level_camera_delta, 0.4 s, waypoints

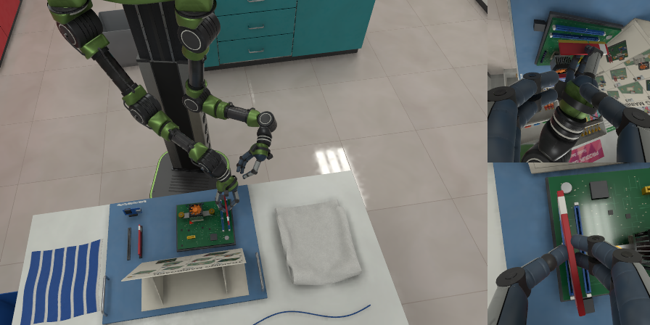R -110 1401 713, -5 86 -50, -99 -10 -6, 0, tips 0 -7 143, 12 10 146, -12 11 146. L -37 1303 828, -61 61 -51, 44 -27 -86, 24, tips 0 21 145, 12 -20 147, -12 -20 146. Base. Camera 2247, -2 83 56, 100 3 0

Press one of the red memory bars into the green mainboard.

R502512499500504501499t500522487i500478488m500479489 L500500500500500500501t500500500i500499500m500499501 B500500500
